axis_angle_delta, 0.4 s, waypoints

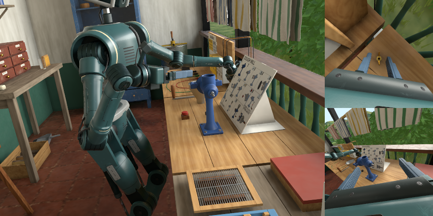R 380 -324 356, 60 79 -14, 80 -60 1, 110. L 577 587 28, 35 36 -86, 73 -68 1, 42. Base. Camera 584 -1229 560, -26 91 -33, 96 24 -11

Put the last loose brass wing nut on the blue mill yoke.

right position: 0.0 0.0 0.0
left position: 0.2 0.2 -1.1; rotation: -0.93 -0.31 0.22 0.2
base: 0.0 0.0 0.0
